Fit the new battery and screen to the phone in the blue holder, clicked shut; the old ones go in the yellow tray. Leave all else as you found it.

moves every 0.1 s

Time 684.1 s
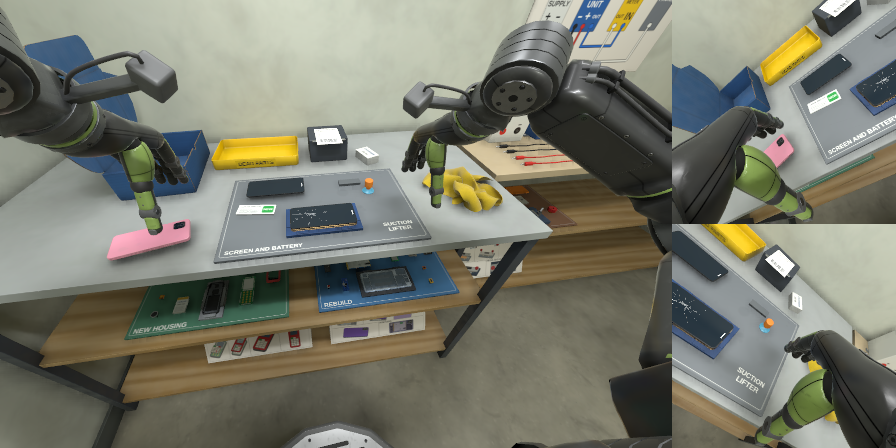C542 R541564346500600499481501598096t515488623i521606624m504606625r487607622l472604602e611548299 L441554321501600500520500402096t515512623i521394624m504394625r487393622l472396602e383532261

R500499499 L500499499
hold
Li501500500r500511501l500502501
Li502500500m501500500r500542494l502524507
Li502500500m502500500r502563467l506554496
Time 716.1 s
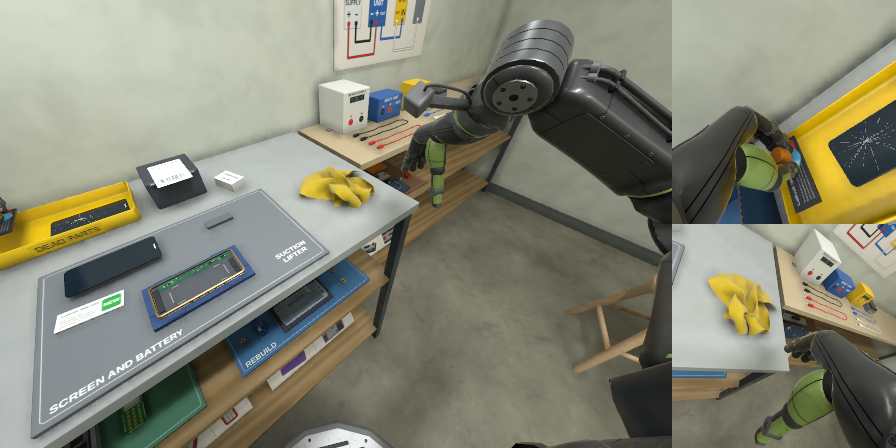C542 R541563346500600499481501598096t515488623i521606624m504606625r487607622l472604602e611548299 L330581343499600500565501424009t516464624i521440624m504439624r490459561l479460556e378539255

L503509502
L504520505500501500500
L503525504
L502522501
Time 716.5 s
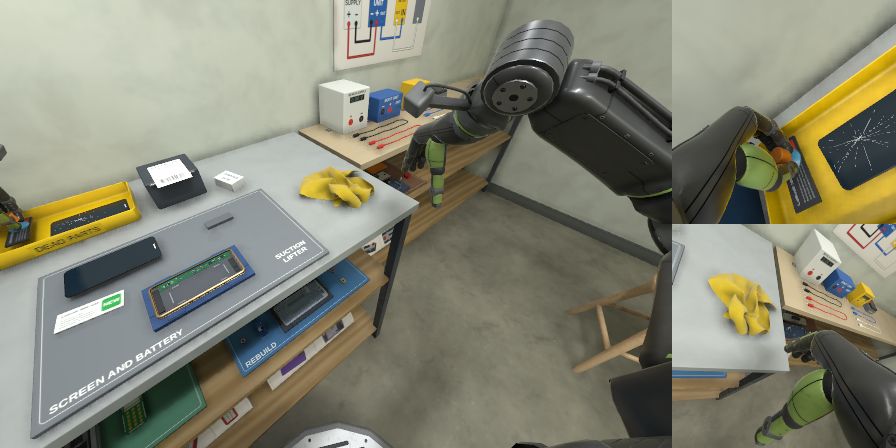C542 R541564346500600499481501598096t515488623i521606624m504606625r487607622l472604602e611548298 L331590345499600500564500423009t516464624i521440624m504439624r490459561l479460556e378542256

L501516499e499505498
L500510498502500501500e497502496
L501504497507500506500e491500481
L502504495511500510500
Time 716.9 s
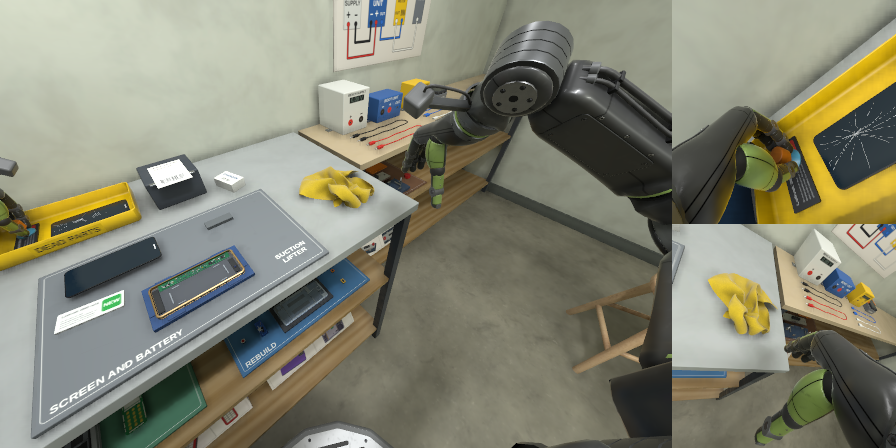C542 R541564346500600499481501598096t515488623i521606624m504606625r487607622l472604602e611548299 L331593345493600507564510423009t516463624i521439624m504439624r490459561l479460556e376543253

L502504495514500512500
L502505495515499513500
L502506495516500513500
L503505495515500512500
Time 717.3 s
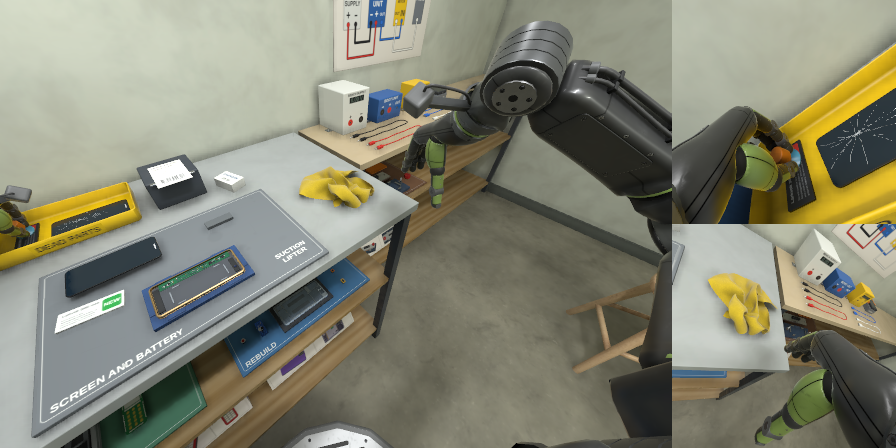C542 R541564346500600499481501598096t515488623i521606624m504606625r487607622l472604602e611548299 L331593344475593528559537429009t516463624i521439624m504439624r490459561l479460556e371546240

L502499497509500507500
L500493499
L499490501498500498500
L499489501494500495500
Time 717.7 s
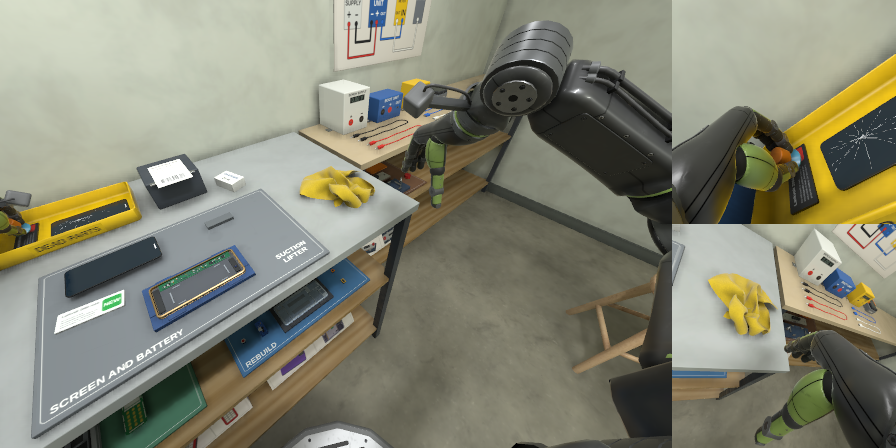C542 R541564346500600499481501598096t515488623i521606624m504606625r487607622l472604602e611548299 L332591343474592530559540429009t516464624i521440624m504439624r490459561l479460556e371547236

L499490502492501494500
L499491502492500494500
L500492502492500494500
L500493502492500493500
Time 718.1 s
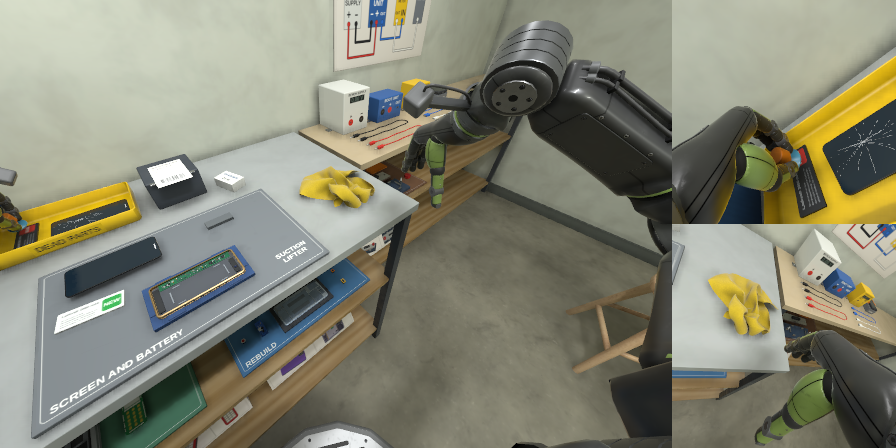C542 R541564346500600499481501598096t515488623i521606624m504606625r487607622l472604602e611548299 L331588344483597518562525425009t516464624i521440624m504439624r490459561l479460556e372543242

L499494502493500493500
L499495501493500495500
L500496500495500497500e505494511
Le503494504
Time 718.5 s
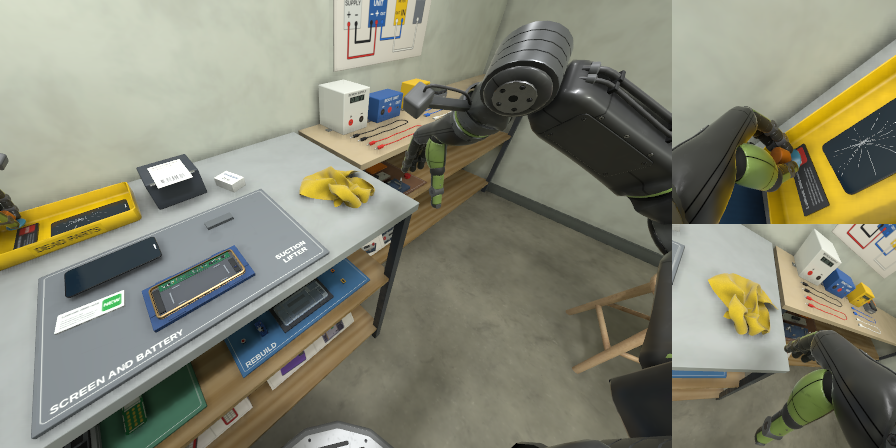C542 R541564346500600499481501598096t515488623i521606624m504606625r487607622l472604602e611548298 L331587345490599510563514424009t516464624i521440624m504439624r490459561l479460556e375541248

hold
hold
L513495492500508500500
L526491483499517500500
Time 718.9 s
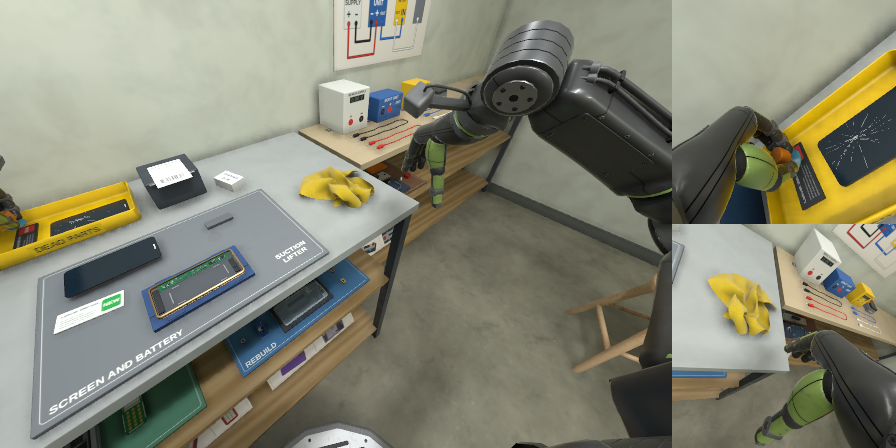C542 R541564346500600499481501598096t515488623i521606624m504606625r487607622l472604602e611548298 L335586342491599510557514419009t516464624i521440624m504439624r490459561l479460556e374540246

L537487475498525500500
L544486472497530500500
L547487470497531500500
L549490469497532499500
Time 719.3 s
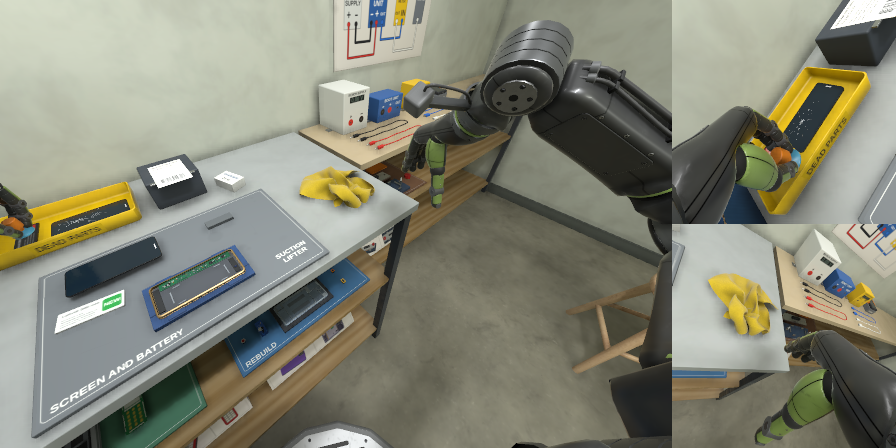C542 R541564346500600499481501598096t515488623i521606624m504606625r487607622l472604602e611548299 L353581331495599510518510402009t516464624i521440624m504439624r490459561l479460556e370544230

L549494469497533500500
L549497469497532500500
L550499469497532500500
L549501470497532501500
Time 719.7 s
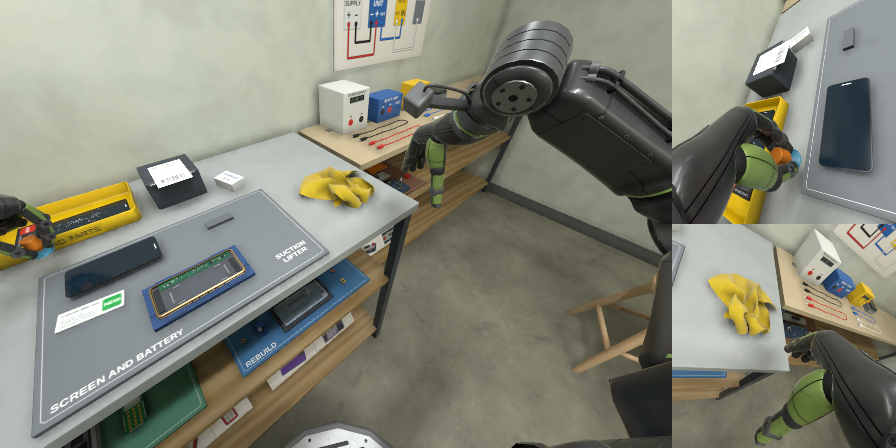C542 R541564346500600499481501598096t515488623i521606624m504606625r487607622l472604602e611548299 L374580318498600507471507405009t516464624i521440624m504439624r490459561l479460556e369548220

L548505470498532501500
L548509470498533500500
L546513471498532500500
L544515472499530500500
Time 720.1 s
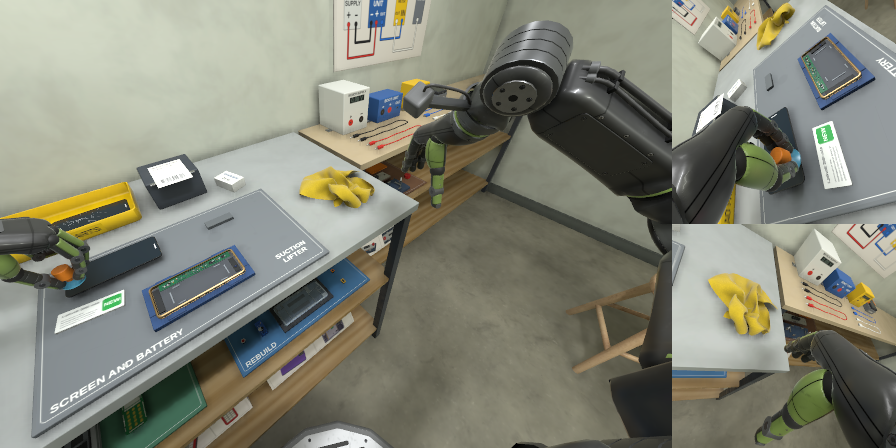C542 R541564346500600499481501598096t515488623i521606624m504606625r487607622l472604602e611548299 L395585306499600506430504429009t516464624i521440624m504439624r490459561l479460556e369551215

L535512478500524500500
L524508485499517499500
L513504492499509499500
hold
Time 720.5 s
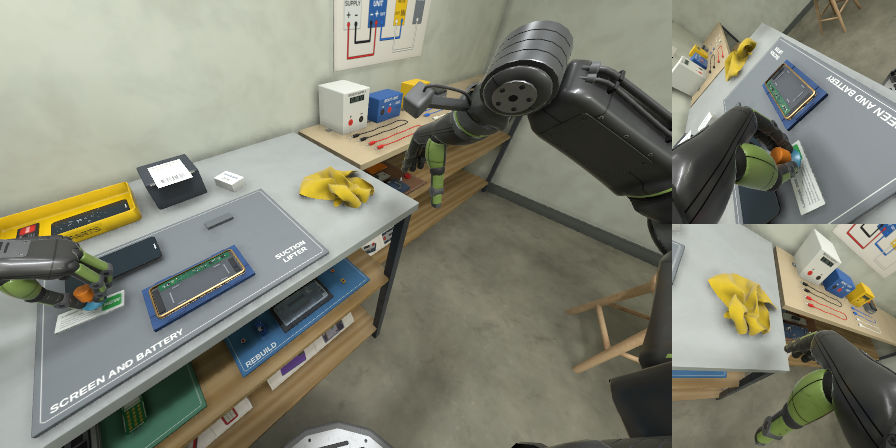C542 R541564346500600499481501598096t515488623i521606624m504606625r487607622l472604602e611548299 L403588300501600506417504445009t516464624i521440624m504439624r490459561l479460556e369552215

L501499499
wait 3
L500500500
hold
hold
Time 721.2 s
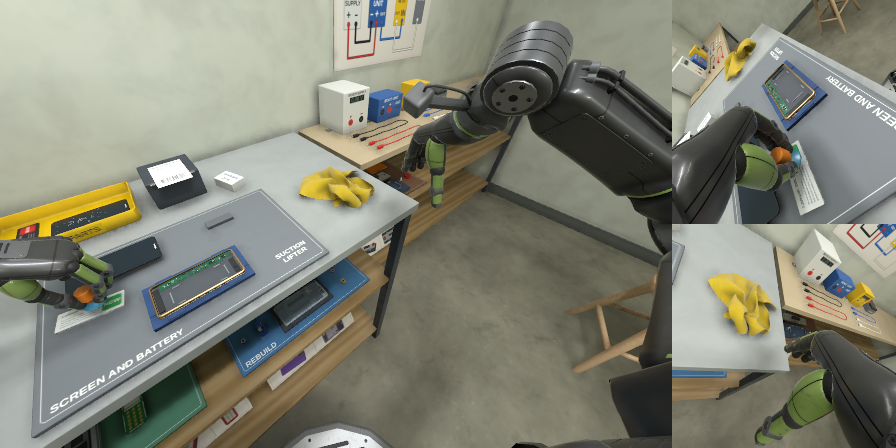C542 R541564346500600499481501598096t515488623i521606624m504606625r487607622l472604602e611548299 L403589300501600505417504445009t516464624i521440624m504439624r490459561l479460556e369552215

hold
L500505501502500500500
L499511502503500500500
L499512501
